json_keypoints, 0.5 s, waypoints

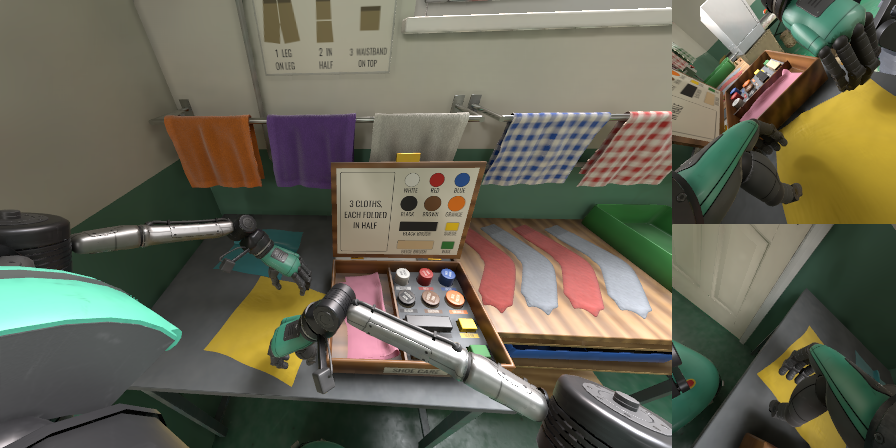R 242 216 48, 5 -5 -100, -43 90 -7, 39, tips 14 20 125, 21 74 125, 4 74 126, -13 74 122, -28 77 110. L 395 340 49, 0 -3 -100, -21 98 -3, 60, tips 15 -10 125, 21 -84 126, 4 -84 125, -12 -85 122, -27 -87 109. Base. Head 26 35. Camera 102 38 593, 70 36 -62, 44 -90 -2
{"right": {"points": [235.9, 222.6, 167.5, 254.2, 189.5, 49.8, 228.9, 243.0, 45.7], "thumb": [14.5, 19.6, 124.5], "index": [20.9, 73.6, 125.4], "middle": [3.7, 74.2, 125.7], "ring": [-12.9, 74.5, 122.0], "little": [-27.9, 76.6, 109.5]}, "left": {"points": [395.6, 344.3, 169.4, 387.1, 379.5, 48.2, 403.5, 301.5, 50.6], "thumb": [15.2, -9.6, 124.8], "index": [20.8, -84.2, 125.7], "middle": [4.3, -84.4, 125.5], "ring": [-12.2, -85.4, 121.7], "little": [-27.4, -86.8, 109.3]}, "base": [0.0, 0.0, 0.000], "head": [0.451, 0.619]}

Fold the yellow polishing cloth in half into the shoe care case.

{"right": {"points": [248.3, 255.5, 172.7, 257.5, 220.1, 53.3, 244.4, 288.2, 52.2], "thumb": [15.1, 13.0, 124.5], "index": [20.9, 80.6, 125.5], "middle": [3.7, 80.2, 125.7], "ring": [-12.9, 80.9, 122.0], "little": [-27.5, 83.1, 109.6]}, "left": {"points": [395.0, 344.3, 169.4, 386.4, 379.5, 48.3, 402.8, 301.4, 50.7], "thumb": [15.3, -9.2, 124.7], "middle": [4.3, -83.6, 125.4], "ring": [-12.2, -85.6, 121.7], "little": [-27.9, -87.8, 109.7]}, "base": [-0.1, -0.1, 0.000]}
